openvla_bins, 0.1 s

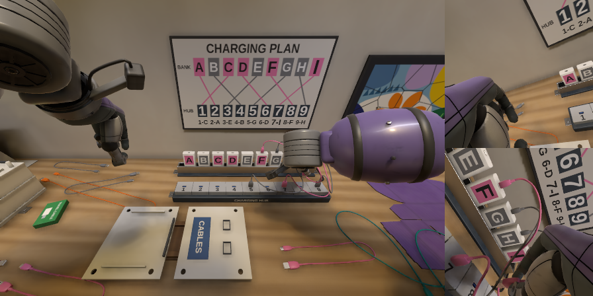R 261 69 497, 59 64 50, 2 -63 78, 0, tips 15 39 124, 17 57 125, 6 45 63, -11 44 55. L -198 16 323, 0 84 54, 39 50 -78, 14, tips 17 -26 106, 18 -68 107, 6 -43 74, -10 -40 66. Base. Head 0 33. Camera 442, 0 -84 -54

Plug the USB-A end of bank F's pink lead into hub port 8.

128 132 131 128 129 131 0 128 128 128 128 128 128 128 128 128 128 128 128 128 128 128 128 128 128 38 128 128 128 128 128 128 128 128 128 128 128 128 128 128 128 128 128
